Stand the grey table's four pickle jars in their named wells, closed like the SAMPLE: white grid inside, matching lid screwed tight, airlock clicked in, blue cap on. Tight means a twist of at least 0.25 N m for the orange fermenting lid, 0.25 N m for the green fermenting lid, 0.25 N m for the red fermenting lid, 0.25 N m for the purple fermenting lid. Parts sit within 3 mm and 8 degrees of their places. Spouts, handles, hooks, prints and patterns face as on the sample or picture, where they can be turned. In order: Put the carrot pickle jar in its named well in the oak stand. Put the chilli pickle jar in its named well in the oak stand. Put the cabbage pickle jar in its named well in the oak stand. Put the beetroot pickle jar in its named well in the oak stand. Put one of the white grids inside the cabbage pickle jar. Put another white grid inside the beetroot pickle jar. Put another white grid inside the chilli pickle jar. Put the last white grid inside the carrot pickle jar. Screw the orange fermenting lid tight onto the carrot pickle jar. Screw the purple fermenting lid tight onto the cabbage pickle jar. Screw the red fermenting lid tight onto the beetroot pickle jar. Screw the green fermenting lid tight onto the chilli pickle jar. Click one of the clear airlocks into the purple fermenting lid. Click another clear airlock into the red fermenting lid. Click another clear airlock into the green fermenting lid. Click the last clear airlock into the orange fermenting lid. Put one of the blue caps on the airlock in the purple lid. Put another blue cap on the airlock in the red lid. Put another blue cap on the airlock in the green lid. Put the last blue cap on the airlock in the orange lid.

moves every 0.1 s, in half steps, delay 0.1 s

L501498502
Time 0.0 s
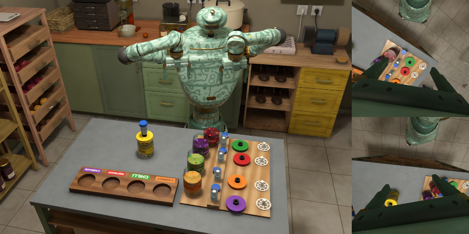C535 R493707627501600500599500512110e427678641 L563700602500600499599500513110e621659644

R500492503 L500492503e498486507
R501478504e499472511 L500476503e494466515
R499460506e498452517 L499458506e491448520
R498450504e500444518 L499450506e488442520
R500448503e501442517 L500448503e488446517
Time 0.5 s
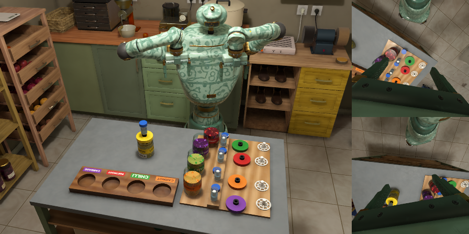C535 R493699628501600500599499512110e427669644 L563693603500600499599500513110e619649647

R502456499e501448514 L500456497e490458510
R502470496e500458510 L500472497e495468504
L500490497
hold
hold
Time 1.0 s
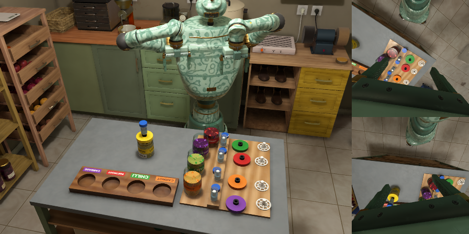C535 R493693628501600500599500512110e427661646 L563687602500600500599500513110e618642648

hold
hold
hold
L500500500
L497504497500504503500
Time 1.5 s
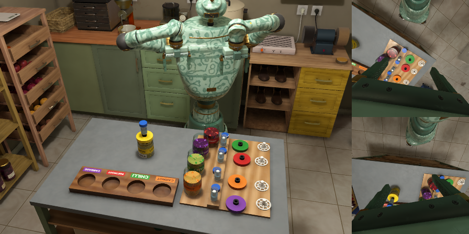C535 R493693628501600500599499512110e427661646 L563687602500600499599500513110e618642648

L492510494498508507500
L490514490496510511500
L486520486494514515500
L485524481491518518500
L481526477488522520500
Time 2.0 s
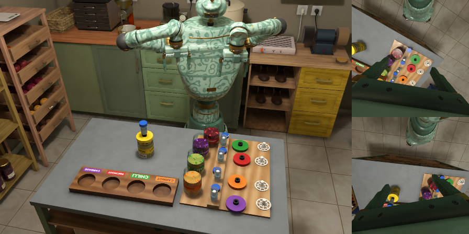C535 R493693628501600500599499512110e427661646 L560691598489599496599511501110e621649645

L479526471486524524500
L476528468482526528500
L478526461476528530500
L480522454468528531500
L484516449463528533500
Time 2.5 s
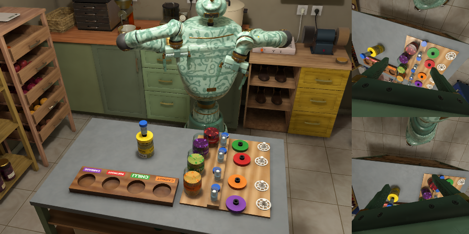C535 R493693627501600500599499512110e427661646 L555698589464592483591531473110e630665641

L492510442454526532500
L505502437446522532500e548594508
L522492433437518531500e548600515
L543484429428512525500e553604527
L564476430419506517500e554600538
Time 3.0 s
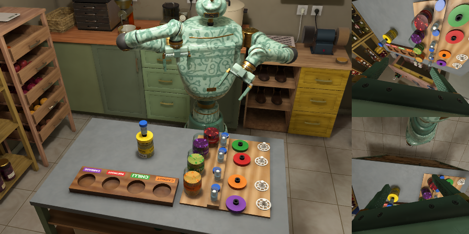C535 R493693627501600500599499512110e427661646 L559698570436558450573526437110e642689644

L588470433413500507500e552600548
L611464446407492496500e549598560
L633460464402484485500e548594572
L649456484398476470500e550586583
L654454508398470457500e545574590
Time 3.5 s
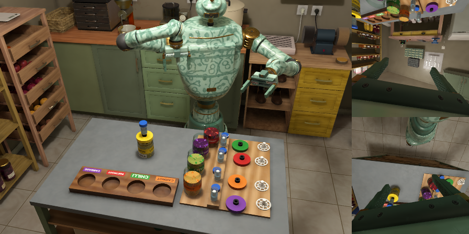C535 R493693628501600500599499512110e427661646 L592689560447506415577461450110e655713660

L652452534399466443500e541564598
L643454558406462432500e537554599
L628464574415460428500
L611478579425462427500
L594490580440464430500
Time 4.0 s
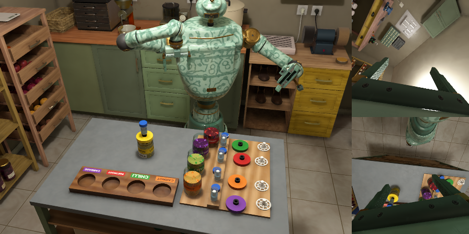C535 R493693628501600500599499512110e427661646 L623680575464467413542411517110e666724686

L581504576454468434500
L571514571462472438500
L562522566471476439500
L548528562478480438500e510492575
L535532559482484437500e507488569
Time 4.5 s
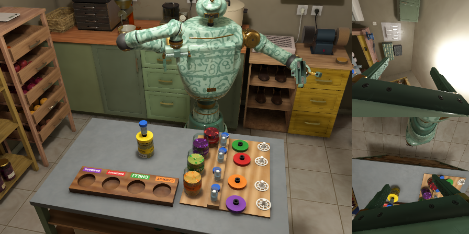C535 R493693627501600500599499512110e427661646 L641684593461461417480415549110e670724709

L524534555486490436500e508480561
L516536551489494436500
L508540545493498438500
L503542542497502440500
L499542540499506442500e508466535
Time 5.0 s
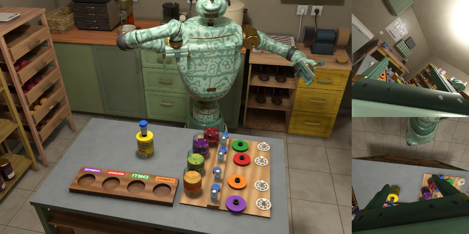C535 R493693628501600500599499512110e427661646 L644695606447480418436446554110e673716723

L498544535501508445500
L498546533503510446500
L498544530504510451500
L497540528503512456500
L497538525505512462500e508466509
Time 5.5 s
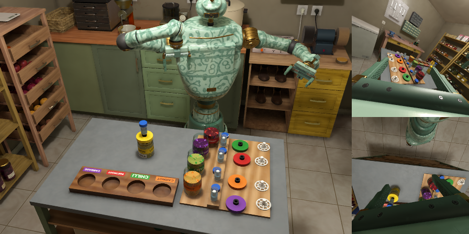C535 R493693628501600500599499512110e427661646 L644706615437509423423479560110e674709729

L499534521505512465500e508466506
L500532518506510469500e505474503
L501526514507508474500e504480502
L501522514505508478500e504480502
L502516512503508482500
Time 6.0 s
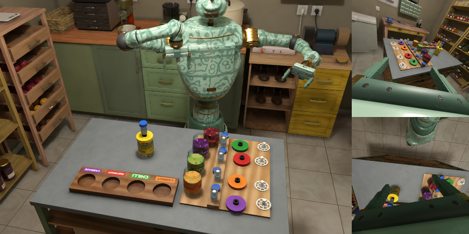C535 R493693628501600500599499512110e427661646 L644714619436529429425496566110e675702731

L501512507503506487500
L499508506502502493500
hold
hold
hold
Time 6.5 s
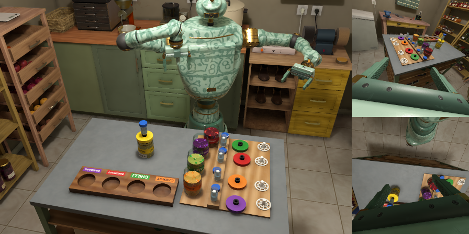C535 R493693628501600500599499512110e427661646 L644716620436534431427500568110e676701731

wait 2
R503500503502500496500
R507504505506500492500
R509506505508500488500e493510504
R514506507510500484500e491512505
R519506510514502479500e488514507
R524504514517504476500e485518507
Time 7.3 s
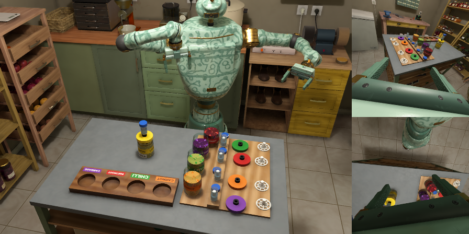C535 R496694629511599506599489512110e425664647 L644716620436534431427500568110e676701731

R527502514520506471500e484524508
R531498516523508465500e482530510
R535492515525512461500e479528515
R539482512528516459500e479530515
R542472510533520452500e480532516
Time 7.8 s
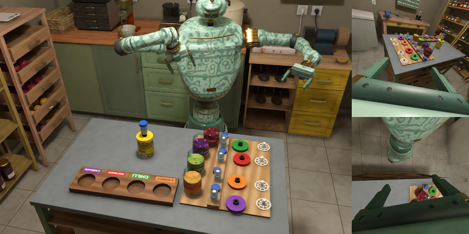C535 R504693632540588523591459500110e421671650 L644716620436534431427500568110e676701731

R541460503537526447500e478536521
R538448492541532446500e475534526
R532436479544538443500e474530529
R522426461548544442500
R509420441553550441500
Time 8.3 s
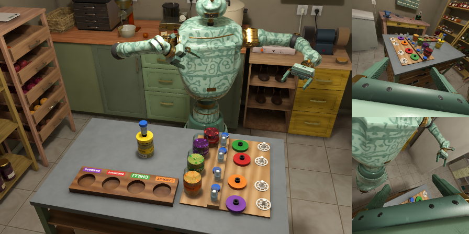C535 R514678629586542529551429452110e414679656 L644716620436534431427500568110e676702731

R490418418559556439500
R466422396564560440500
R440434379568564441500
R413450362572568443500
R385476356575570444500
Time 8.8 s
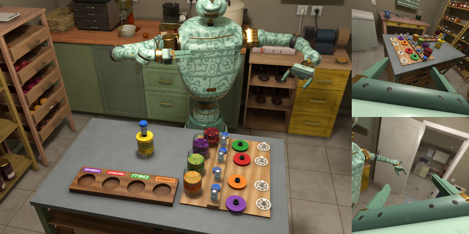C535 R505661604599489490486458410110e409685667 L644716620436534431427500568110e676701731

R358506355579572445500
R337538364581572447500
R322564380580574450500
R321578398574576460500
R339576423558572479500
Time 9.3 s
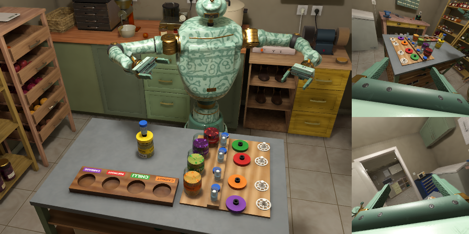C535 R465668570560482422432539438110e405686680 L644716620436534431427500568110e676701731

R356568444547566495500
R368570466547560503500
R379576488549552506500
R390578507549548506500
R401580524552542507500
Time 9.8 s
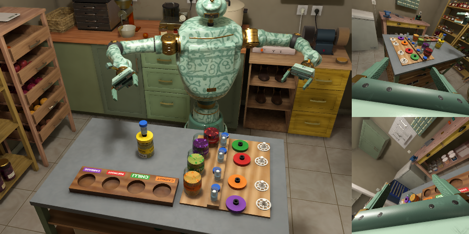C535 R427691560506526404417555509110e404685682 L644716620436534431427500568110e676701731

R415576536552534507500
R428570548551528505500
R438566556551524505500
R450556562549518506500
R459550564546514506500
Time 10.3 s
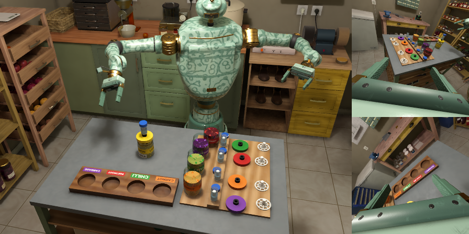C535 R409709573483565426422537551110e404685683 L644716620436534431427500568110e676701731

R465542565543510506500
R471534562541506505500
R477528557537504504500
R482522554534502503500
R485516548531500503500
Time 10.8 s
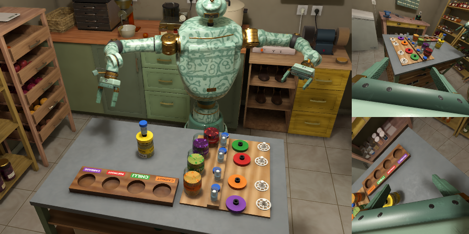C535 R402719589477586454425514564110e404684684 L644716620436534431427500568110e676701731

R489510540525498503500
R492506535521498501500
R493504529517498502500
R494504521513498503500
R496502514508498501500
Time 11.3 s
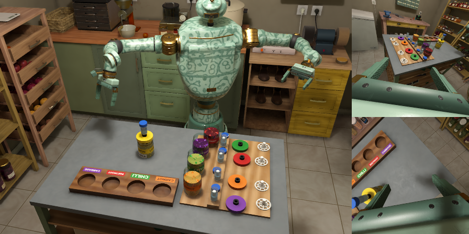C535 R400720597476592469423502564110e404684685 L644716620436534431427500568110e676701731

hold
R500500503
hold
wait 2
B500498504
B500495512
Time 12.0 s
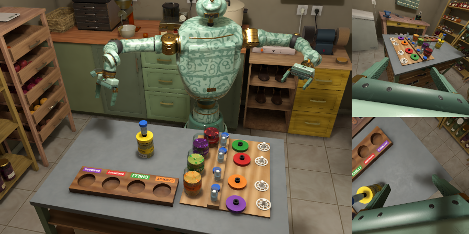C535 R400721598476593471423500563110e404684684 L644716621436534431427500568110e675701731

B500491524
B501488534
B501484544
B501480552
B502477561
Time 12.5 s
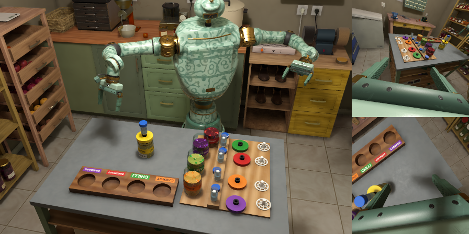C535 R411721579480593468415500553110e403684665 L649716634446534423418500558110e666701748

B502474569
B502472574
B502470578
B503469580
B503469582
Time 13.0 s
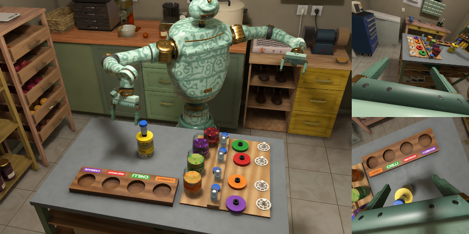C535 R439721545490593464404500527110e408684626 L654716663469534411406500533110e638702777

B503470582
B503470580
B503471576
B502472573
B502475566
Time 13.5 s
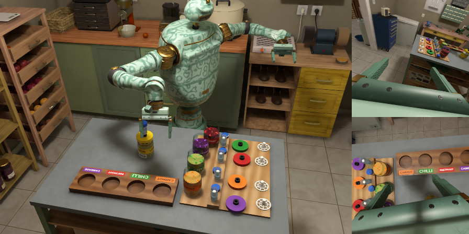C535 R478721519501593462400500499110e425684588 L650716694496534406400500505110e603702799

B502478559
B501481551
B501485542
B501488532
B500492521
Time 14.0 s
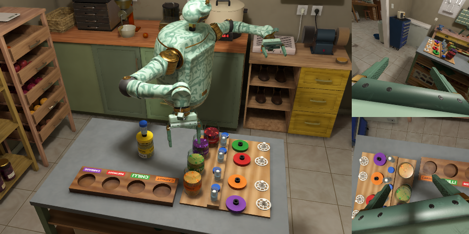C535 R506721509508593463402500480110e441684568 L643716712513534407401500486110e579702806

B500496510
hold
hold
hold
hold
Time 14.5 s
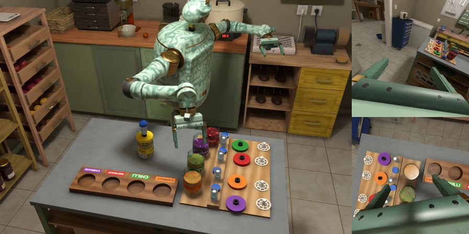C535 R508721508508593463402500479110e443684566 L643716713514534407401500485110e576701807

hold
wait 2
R501512494506502501500
R501530489513502503494
R503554482525504505500
R503570475532506507500
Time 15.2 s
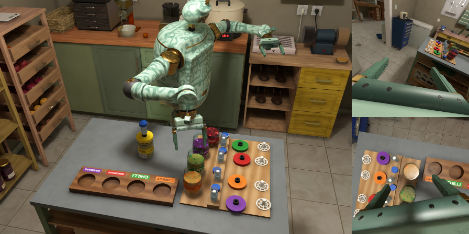C535 R508725507506595469402500481104e447686563 L643716713514534407401500485110e576701807

R504578471535508508500
R506576472533508506500
R505558481527506504500
R503538487518502503497
R499516493508502501500
